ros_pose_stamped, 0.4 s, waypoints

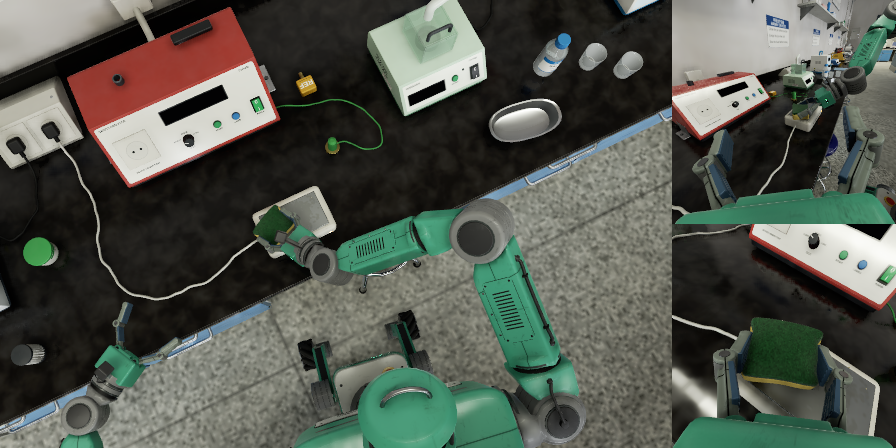R 549 139 74, 67 49 -56, 59 -81 1, 73. L 395 415 229, 65 -76 -7, -74 -65 19, 116. Base. Camera 265 52 1389, 19 -4 -98, -28 -96 -1
right_pose: {position: {x: 0.5488, y: 0.1393, z: 0.0744}, orientation: {x: -0.838, y: -0.273, z: -0.449, w: 0.143}}
right_gripper: {position: 0.0731}
left_pose: {position: {x: 0.3954, y: 0.4147, z: 0.2289}, orientation: {x: 0.690, y: -0.241, z: 0.591, w: 0.341}}
left_gripper: {position: 0.1160}
base: {forward: 0.0000, left: 0.0000, turn_left: 0.000}

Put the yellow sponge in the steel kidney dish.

right_pose: {position: {x: 0.5701, y: 0.0767, z: 0.0728}, orientation: {x: -0.839, y: -0.273, z: -0.448, w: 0.145}}
right_gripper: {position: 0.0715}
left_pose: {position: {x: 0.3957, y: 0.4137, z: 0.2292}, orientation: {x: 0.690, y: -0.242, z: 0.591, w: 0.340}}
base: {forward: 0.0000, left: -0.0001, turn_left: 0.001}
